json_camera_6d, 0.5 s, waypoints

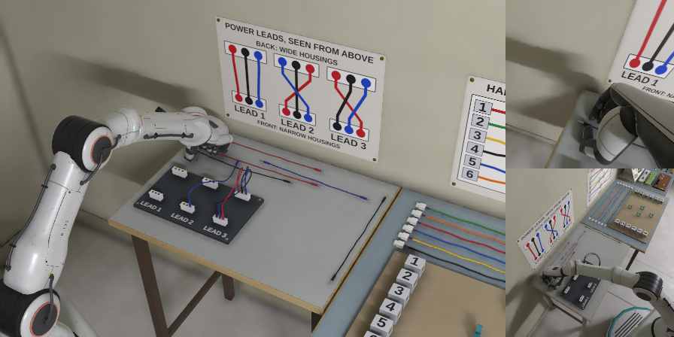R -165 -49 2026, -27 57 77, 57 -56 61, 5, tips 25 48 155, 25 86 157, 9 62 105, -14 57 94, -31 55 84. Base. Camera 2030, -6 -77 -64
{"arm": {"position": [-0.165, -0.049, 2.026], "rotation": [-0.780, -0.601, 0.175, 0.565, -0.556, 0.609], "gripper": 0.005, "thumb": [0.025, 0.048, 0.155], "index": [0.025, 0.086, 0.157], "middle": [0.009, 0.062, 0.105], "ring": [-0.014, 0.057, 0.094], "little": [-0.031, 0.055, 0.084]}, "base": [0.000, 0.000, 0.000]}

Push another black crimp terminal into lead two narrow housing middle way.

{"arm": {"position": [-0.166, -0.048, 2.027], "rotation": [-0.780, -0.601, 0.175, 0.565, -0.556, 0.610], "gripper": 0.000, "thumb": [0.024, 0.053, 0.154], "index": [0.026, 0.076, 0.157], "middle": [0.009, 0.061, 0.105], "ring": [-0.014, 0.057, 0.094], "little": [-0.030, 0.055, 0.084]}, "base": [0.000, 0.000, 0.000]}
